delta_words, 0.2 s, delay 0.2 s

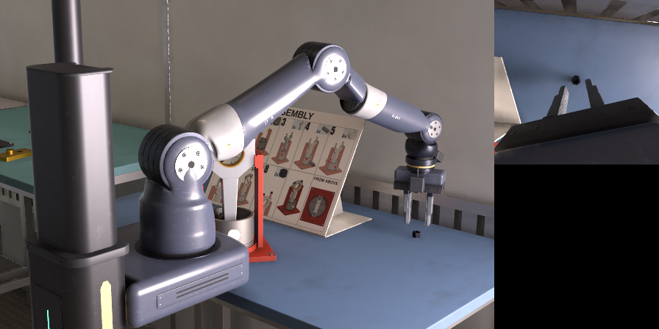R 401 579 1748, 0 100 0, 93 0 -37, 36. Base. Camera 624, 0 25 97, 100 0 0

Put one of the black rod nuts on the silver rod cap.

R left 1 down 13 away 2 ccw 1 B500500500
